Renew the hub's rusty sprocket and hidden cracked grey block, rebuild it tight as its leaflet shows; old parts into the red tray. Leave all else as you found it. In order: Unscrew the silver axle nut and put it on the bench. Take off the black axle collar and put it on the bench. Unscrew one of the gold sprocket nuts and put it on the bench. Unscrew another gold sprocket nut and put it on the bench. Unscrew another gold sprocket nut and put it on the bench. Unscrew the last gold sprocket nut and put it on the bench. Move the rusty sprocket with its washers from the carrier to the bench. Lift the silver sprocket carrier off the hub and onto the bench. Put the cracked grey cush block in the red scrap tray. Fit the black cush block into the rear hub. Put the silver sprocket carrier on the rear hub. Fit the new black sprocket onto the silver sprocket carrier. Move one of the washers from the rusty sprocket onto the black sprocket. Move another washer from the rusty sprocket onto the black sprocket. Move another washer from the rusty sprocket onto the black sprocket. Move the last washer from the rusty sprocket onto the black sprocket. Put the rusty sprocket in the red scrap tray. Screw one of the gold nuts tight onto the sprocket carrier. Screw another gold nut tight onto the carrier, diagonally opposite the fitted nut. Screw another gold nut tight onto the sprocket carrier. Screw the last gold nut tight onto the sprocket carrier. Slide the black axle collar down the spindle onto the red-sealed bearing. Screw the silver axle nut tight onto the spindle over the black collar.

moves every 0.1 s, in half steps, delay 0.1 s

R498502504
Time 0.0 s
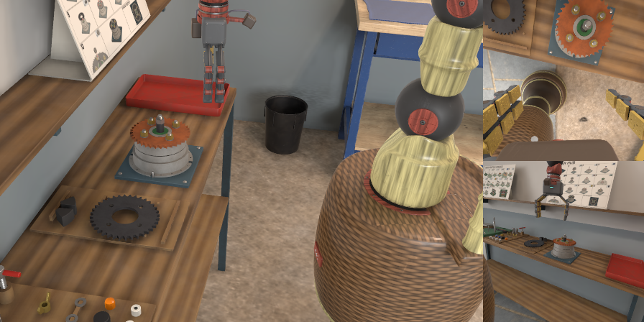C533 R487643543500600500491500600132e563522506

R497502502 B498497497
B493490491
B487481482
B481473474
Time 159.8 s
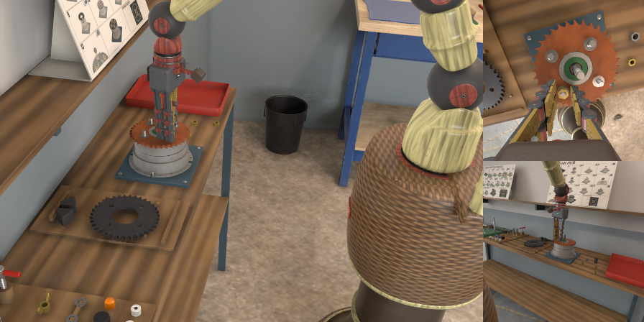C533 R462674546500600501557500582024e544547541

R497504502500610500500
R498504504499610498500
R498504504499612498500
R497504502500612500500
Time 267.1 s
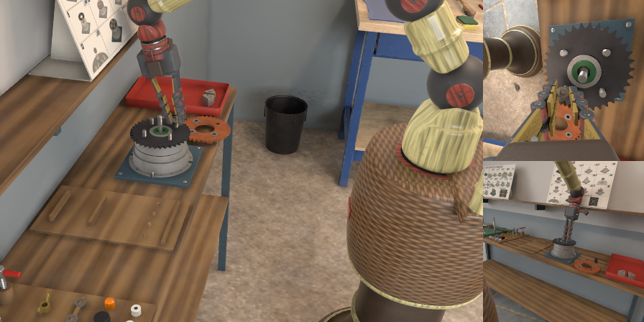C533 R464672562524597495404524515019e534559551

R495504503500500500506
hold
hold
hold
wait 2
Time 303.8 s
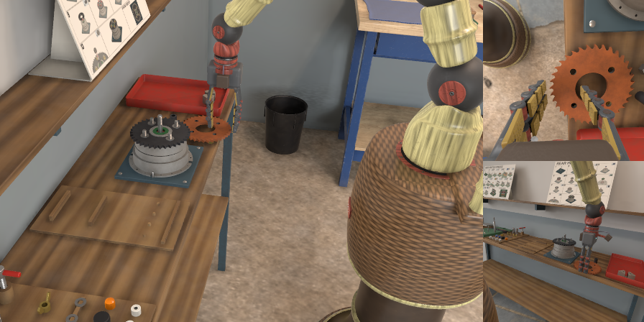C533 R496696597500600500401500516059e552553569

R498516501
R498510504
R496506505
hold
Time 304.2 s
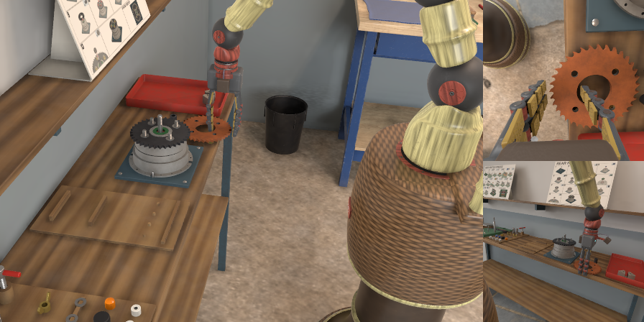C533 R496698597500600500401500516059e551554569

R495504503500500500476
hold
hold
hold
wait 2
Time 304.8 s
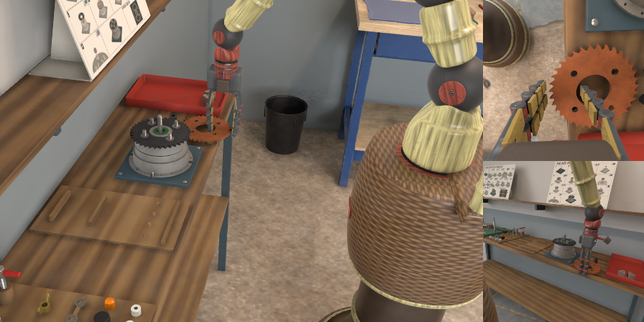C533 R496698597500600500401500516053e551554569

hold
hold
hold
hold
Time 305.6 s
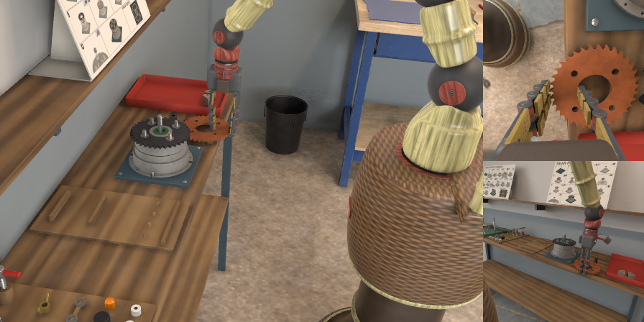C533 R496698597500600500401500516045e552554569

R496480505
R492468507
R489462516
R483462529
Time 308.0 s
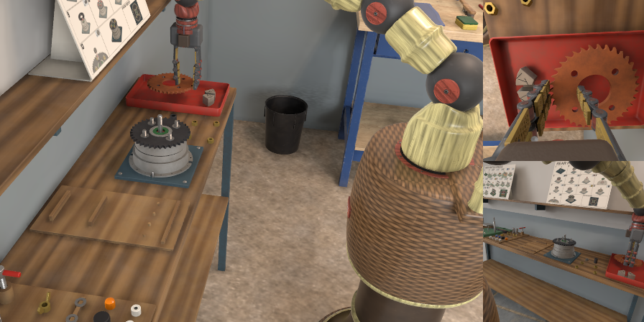C533 R466688651501600500401501517045e538588596

R488512507501500506500
R488522507501498506500
R486530508
R488534507500500504500
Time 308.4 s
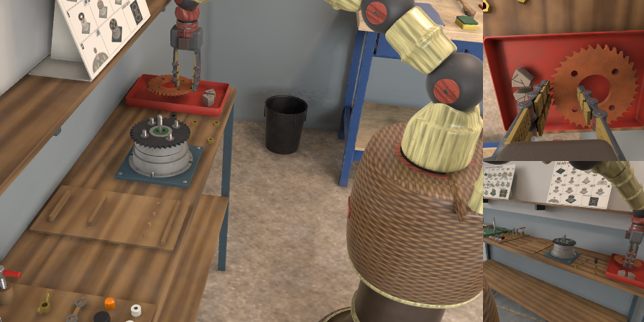C533 R466691651498600500401498516045e538589596

R490534506
R492526507
R492518507
R492510507
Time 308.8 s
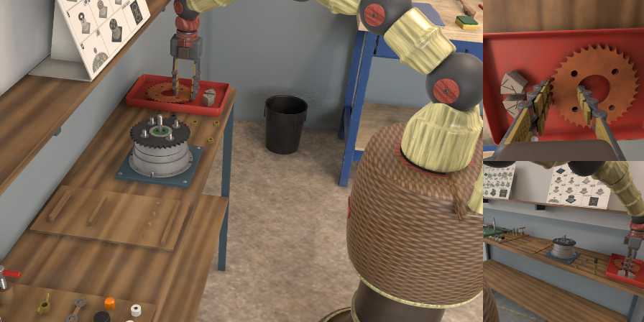C533 R465698651497600500401497516045e538592597

R492506507
hold
hold
R496500505
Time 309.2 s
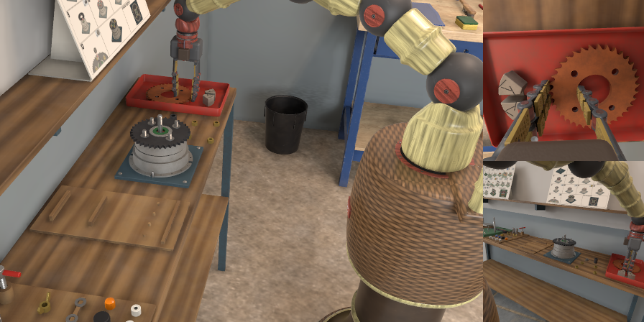C533 R465699651498600500401498516045e537593597

hold
hold
hold
hold
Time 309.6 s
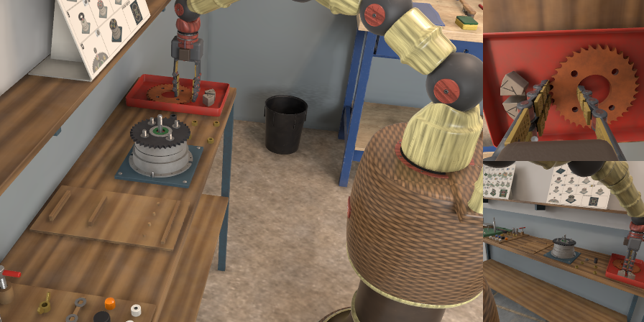C533 R466699651497600500401498516045e538592597

R496500505
hold
hold
hold
R491504505499500498510
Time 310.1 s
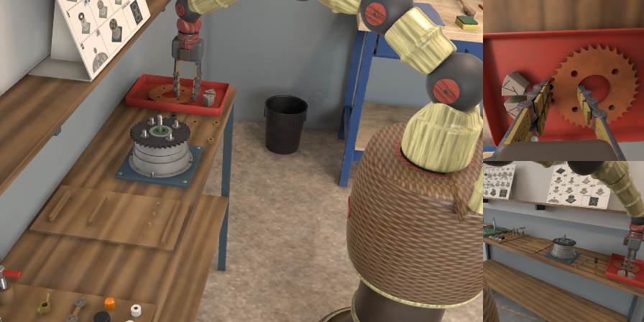C533 R466699650497600500401497516045e538591596

R491504505500500500508
hold
hold
hold
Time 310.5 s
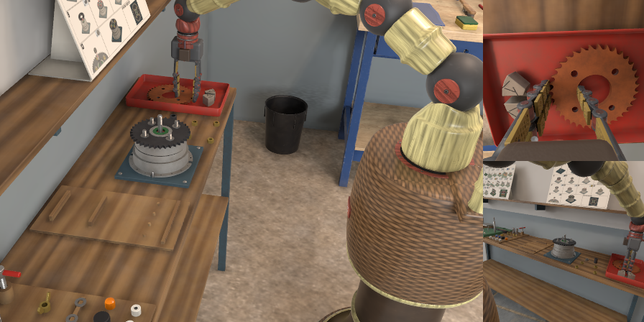C533 R466699650498600500401498516046e538592596

hold
hold
hold
R494506506
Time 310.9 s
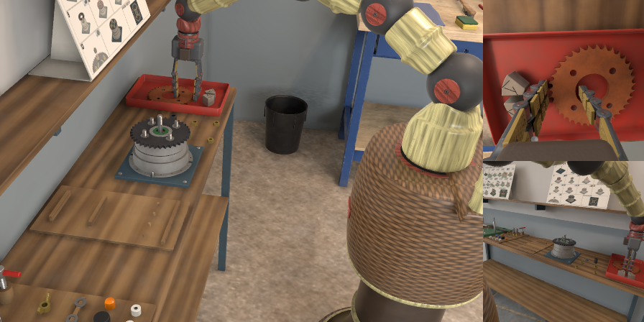C533 R466698650497600500401497516053e538591596

hold
hold
R491502508
R486496508499500498477
R486482508499502498500
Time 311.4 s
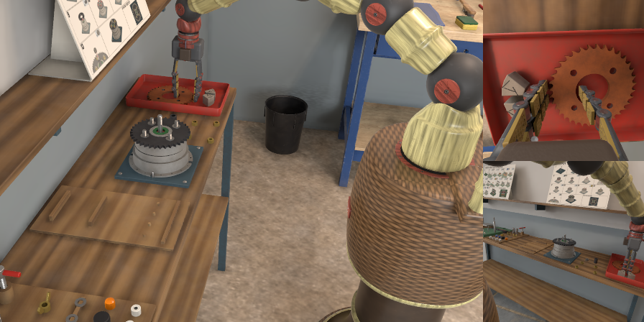C533 R466698650497600500401497516053e538592597

R490470503500508500500
R498468485500524500500
R505476462499544498500
R511488440499568498500
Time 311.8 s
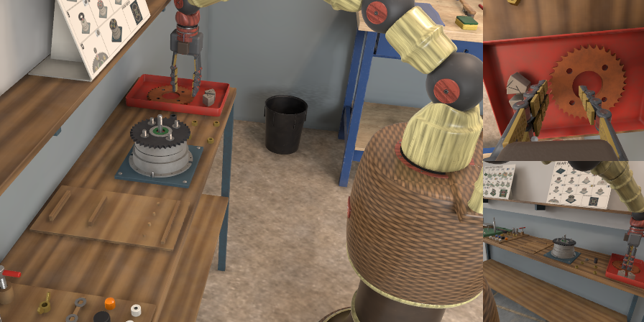C533 R466692647497600500404497529050e539584593

R512498427497586499500
R514502419496594498500
R516502418496596498500
R515502416498598497500
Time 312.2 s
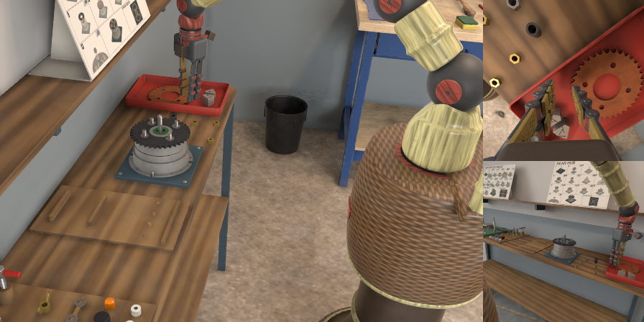C533 R470690630498600501441498580030e541571584

R515502421498596497500
R513506432497582499500
R509512445497564499500
R505516469498540497500
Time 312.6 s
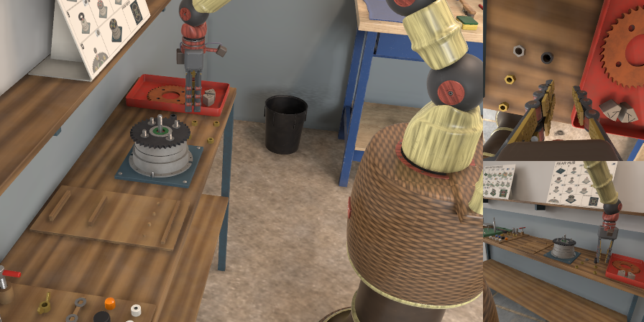C533 R474691612499600501507499600030e543563576

R499514487498518497500
R495510499497506499500
hold
hold
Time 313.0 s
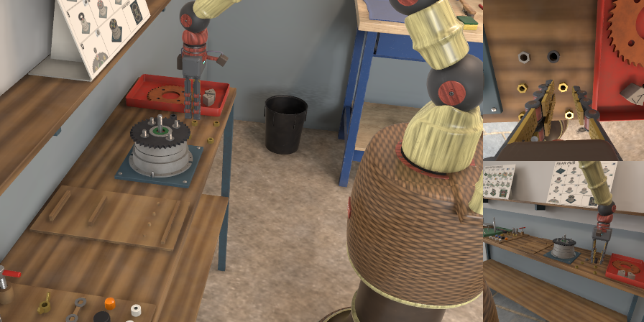C533 R474692610500600500516500599030e542564575

hold
hold
hold
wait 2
R495508503500512500500
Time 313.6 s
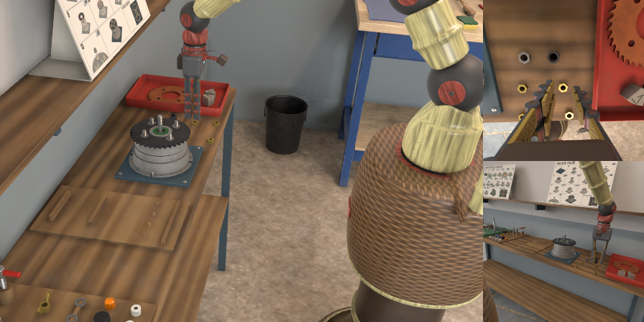C533 R474692610500600500516500599031e542564575

R497512502500526500500
R497520502500534500500
R497528502500536500500
R497530502499526498500
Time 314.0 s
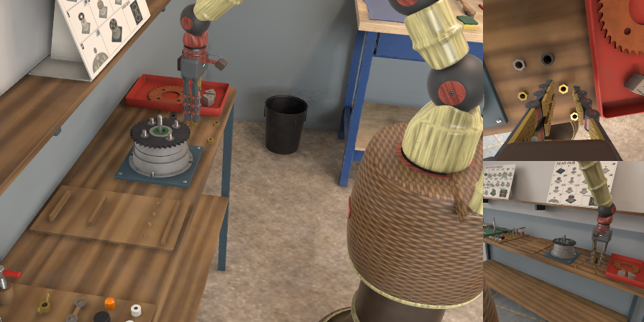C533 R474696610500600500540500592030e541565575

R497528502499512498500
R496522505
R498516504500500500481
hold
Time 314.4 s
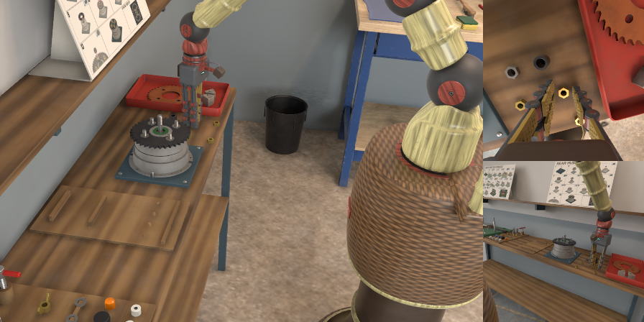C533 R475699610500600500543500590030e540568576

hold
R495504503
hold
hold
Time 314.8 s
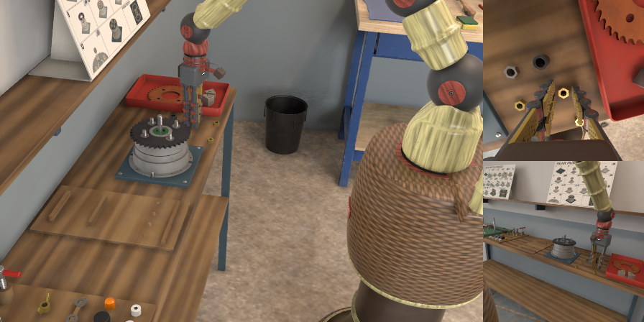C533 R475700610500600500543500590022e540568576

hold
hold
hold
R495504503500502500493
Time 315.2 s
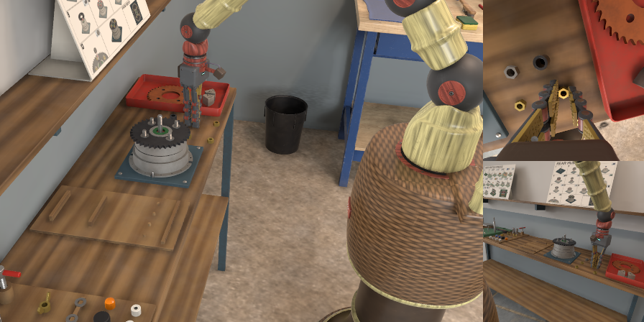C533 R475700610500600500543500590017e540568576

R495504503500502500504
hold
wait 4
R496496505
R496488505
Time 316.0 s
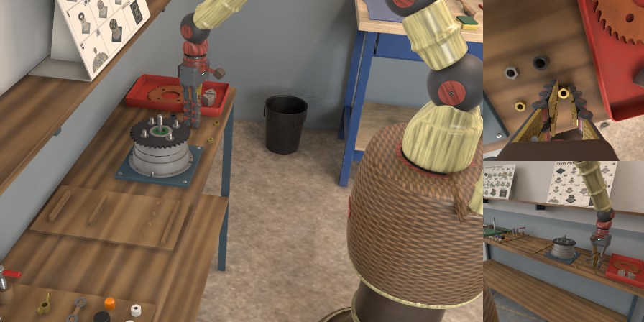C533 R475699610500600500543500590016e540567576

R495472503
R493462497500498500500
R484452481500494500500
R475450462501490502500
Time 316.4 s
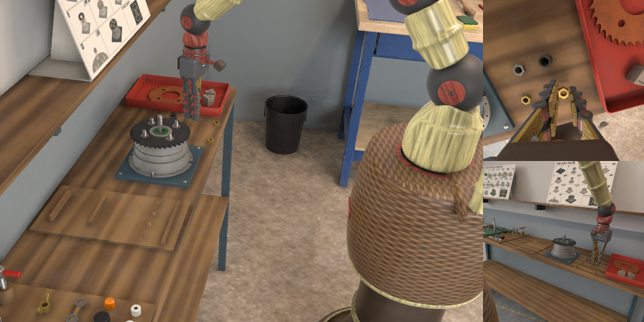C533 R473689607499600500540500591016e543562573

R458446439502484503500
R450446420500478504500
R446446414500478504500
R446448414500478504500
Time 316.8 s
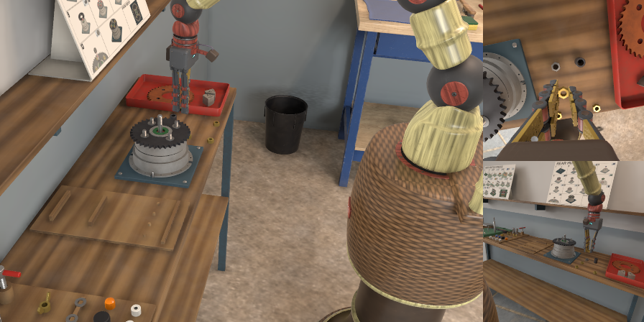C533 R464678591495600502528499596016e543554563

R447452413500480504500
R446458411499486505500
R448474417499492503500
R453488430498496501500
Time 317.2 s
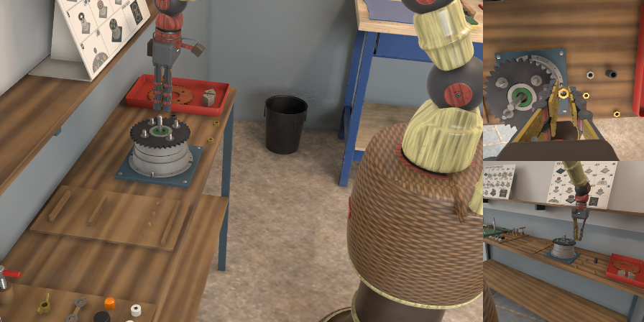C533 R452668570492600502517499599016e542550552

R468504454
R480508479
R492510495
hold
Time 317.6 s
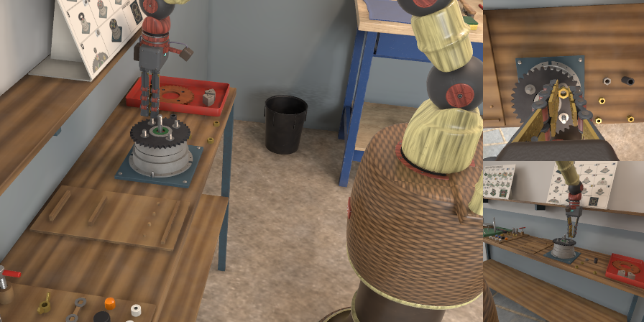C533 R449669565492600501517500599016e540552549

hold
hold
hold
R495504503
R495506503
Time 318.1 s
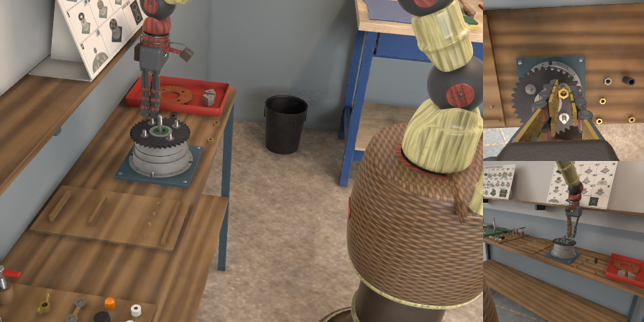C533 R449669565492600501517500599016e540552550

R497510502
R497514502501500497500
R497516502500500496500
R495516503499500494500
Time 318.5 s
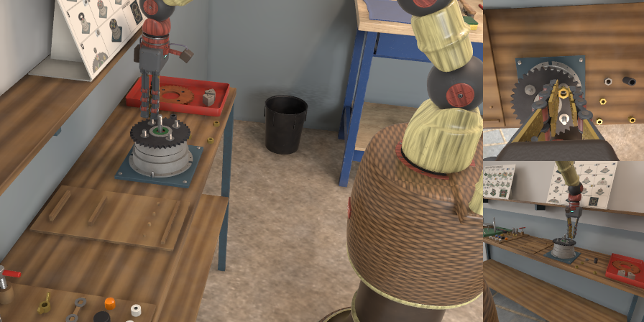C533 R449670565493600502516500599016e539553550

R495514503499500491500
R495514503499500491500
R495514503498500492500
R495512503499500494500
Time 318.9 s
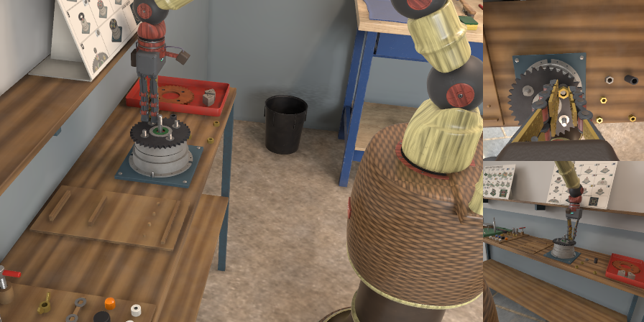C533 R449673565498600501516500599016e535556550

hold
hold
R495504503500500500510
R495504503500500500508
hold
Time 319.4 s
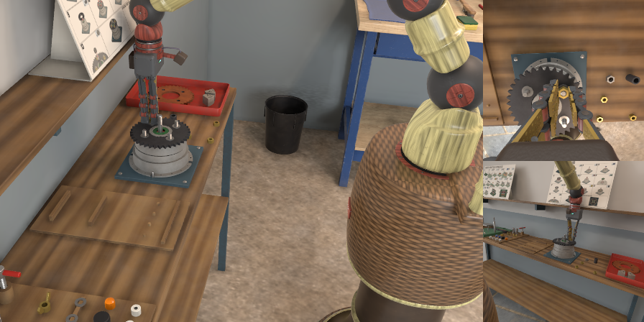C533 R449673565500600500516500599016e535557550

hold
R495506503
R497508502499500498491
hold
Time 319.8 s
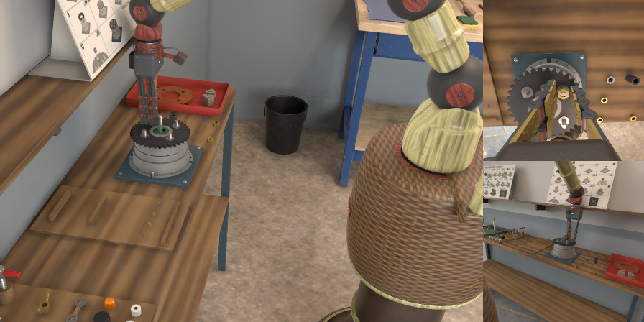C533 R449674565500600500516500599021e534558551

R497504502
hold
R497504502500508500500
R497504502500544500494
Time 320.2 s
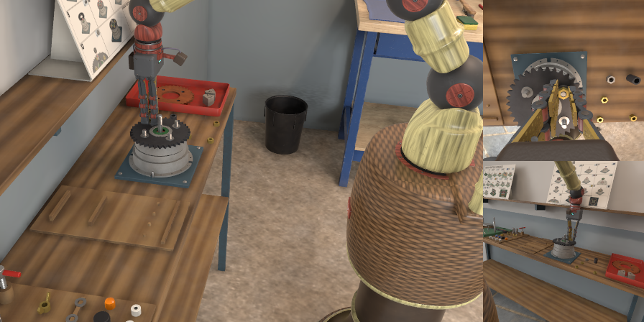C533 R449674565500600500518500598016e535558551

R497504502500582500500
R497504499500600500500
R497504499499602498500
R497504499499602498500
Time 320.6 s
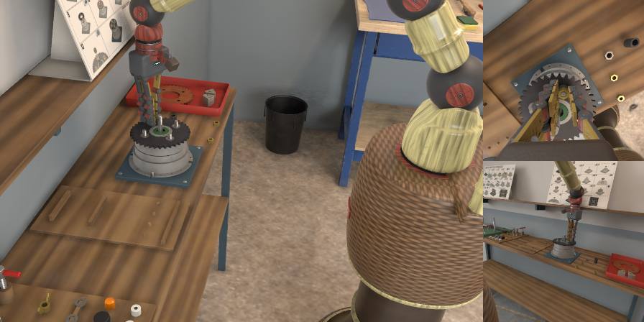C533 R449674565500600500576500564016e535557550

R496504500499604498500
R495504499500604500500
R495504499500604500500
R496504500499604498500
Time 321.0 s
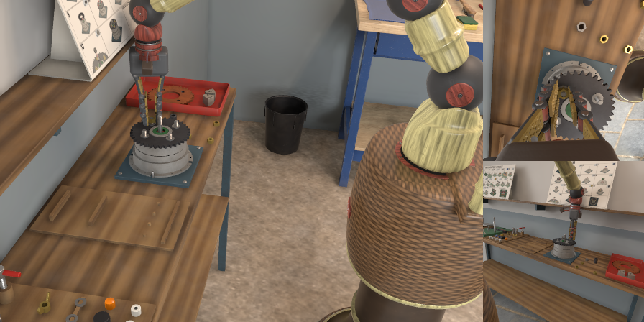C533 R449674565501600500600499492016e534558550

R496504500497596499500
R497504502500560500500
R496504500500522500500
hold
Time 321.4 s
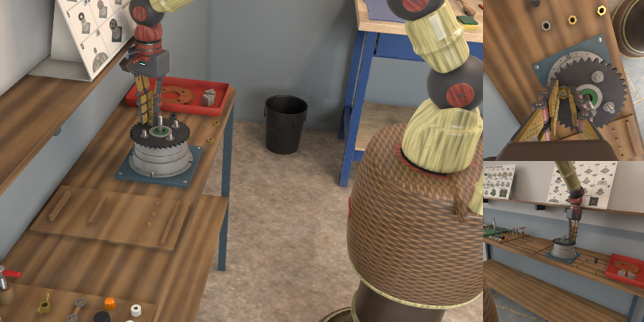C533 R449674565500600499585499448016e534558551

hold
R497504502500498500510
R497504502500498500508
hold
R497504502499492498500
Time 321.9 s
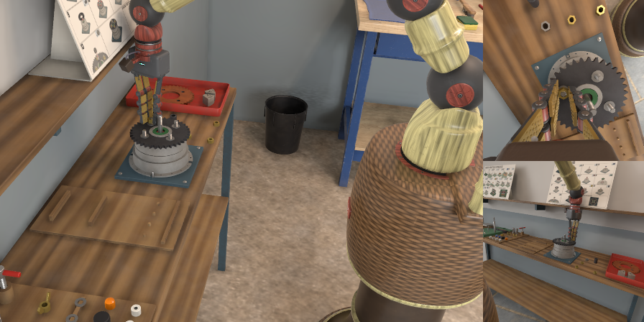C533 R449674565500600500585499448018e535558550

R495504503500452500500
R495504503500408500500
R497504502499388498500
R497504502499386498500
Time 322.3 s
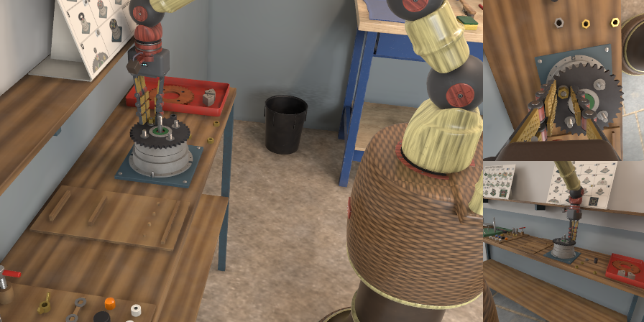C533 R449674564501600500600499503024e534558550

R498504504500386500500
R498504504500386500500
R498504504500384500500
R498504504499384498500
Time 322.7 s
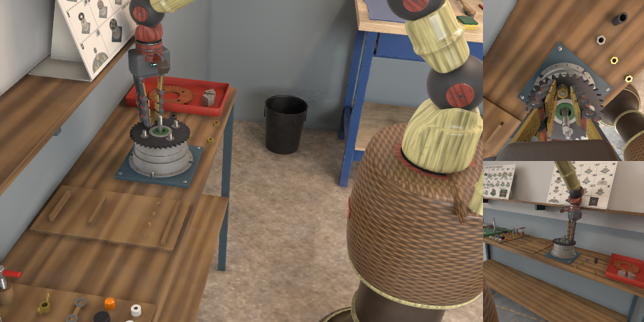C533 R449674565500600500571500570024e535557550

R496504505499386498500
R495504503500386500500
R495504503500384500500
R497502502500384500500
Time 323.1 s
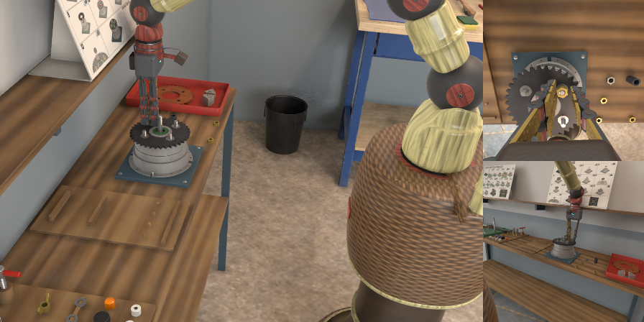C533 R449674565500600500492500600024e535557550

R496502505500386500500
R496504505500386500500
R495504503500384500500
R495504503502384499500
